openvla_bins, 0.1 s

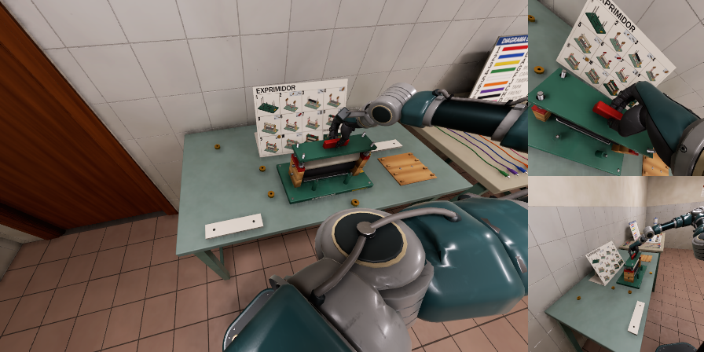R 250 -121 612, -2 61 79, -20 -78 60, 13, tips 14 32 124, 23 59 126, 6 60 125, -10 42 56, -22 41 51. Base. Head -43 52. Camera 607, 0 -62 -79

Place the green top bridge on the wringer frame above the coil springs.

128 129 128 128 128 128 0 128 128 128 128 128 128 128 128 128 128 128 128 128 128 128 128 128 128 128 128
